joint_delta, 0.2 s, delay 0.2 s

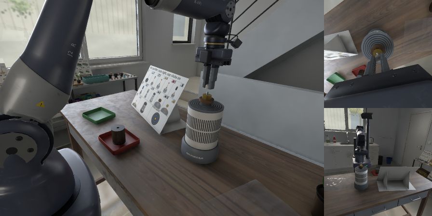R joints 6 37 58 0 85 0, 582 -54 291, -1 0 -100, -10 -100 1, 16. Torso joints 570. Base. Camera 104 -372 438, 59 70 -40, 77 -64 3

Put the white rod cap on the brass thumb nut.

R500504501499493500484 B500500500
